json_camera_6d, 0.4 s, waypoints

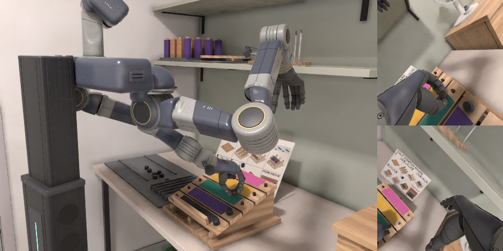R 294 -56 991, -2 98 21, 66 -15 74, 96, tips 15 -12 123, 21 106 124, 4 106 125, -13 107 122, -28 104 102. L 157 225 1088, 24 88 40, -93 33 -18, 16, tips 15 -30 124, 24 -62 125, 6 -62 125, -10 -43 56, -22 -42 51. Base. Camera 604, 2 -98 -21
{"right": {"position": [0.294, -0.056, 0.991], "rotation": [-0.753, -0.155, 0.639, 0.657, -0.147, 0.739], "gripper": 0.096, "thumb": [0.015, -0.012, 0.123], "index": [0.021, 0.106, 0.124], "middle": [0.004, 0.106, 0.125], "ring": [-0.013, 0.107, 0.122], "little": [-0.028, 0.104, 0.102]}, "left": {"position": [0.157, 0.225, 1.088], "rotation": [0.288, 0.332, -0.898, -0.928, 0.328, -0.177], "gripper": 0.016, "thumb": [0.015, -0.030, 0.124], "index": [0.024, -0.062, 0.125], "middle": [0.006, -0.062, 0.125], "ring": [-0.010, -0.043, 0.056], "little": [-0.022, -0.042, 0.051]}, "base": [0.000, 0.000, 0.000]}

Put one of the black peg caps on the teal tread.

{"right": {"position": [0.294, -0.056, 0.991], "rotation": [-0.754, -0.156, 0.639, 0.657, -0.146, 0.740], "gripper": 0.096, "thumb": [0.015, -0.012, 0.123], "index": [0.021, 0.106, 0.124], "middle": [0.004, 0.106, 0.125], "ring": [-0.013, 0.107, 0.122], "little": [-0.028, 0.104, 0.102]}, "left": {"position": [0.179, 0.239, 1.077], "rotation": [0.243, 0.329, -0.913, -0.933, 0.337, -0.127], "gripper": 0.001, "thumb": [0.016, -0.041, 0.121], "index": [0.023, -0.055, 0.123], "middle": [0.006, -0.057, 0.123], "ring": [-0.010, -0.044, 0.056], "little": [-0.021, -0.041, 0.052]}, "base": [0.000, 0.000, 0.000]}
